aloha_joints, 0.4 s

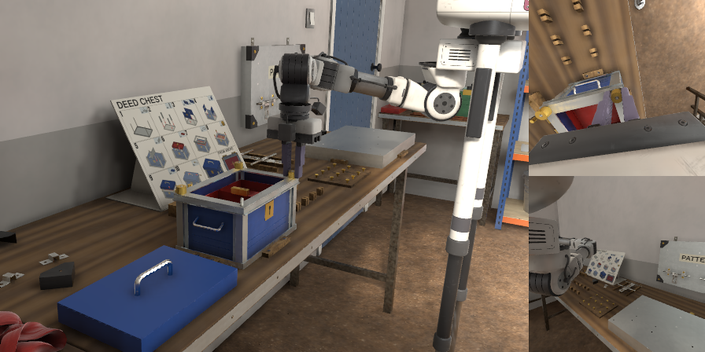R joints -28 101 -87 81 101 -95 22, 440 544 140, 0 -1 -100, -100 3 0, 18. Torso joints 575. Base. Camera -20 1523 445, 46 -84 -28, -88 -48 2
[-0.494, 1.771, -1.521, 1.422, 1.768, -1.654, 0.385, 0.16, 0.575, 0.000, 0.000, 0.000]

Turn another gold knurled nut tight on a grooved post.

[-0.499, 1.788, -1.540, 1.416, 1.782, -1.644, 0.710, 0.00, 0.574, 0.000, 0.000, 0.000]
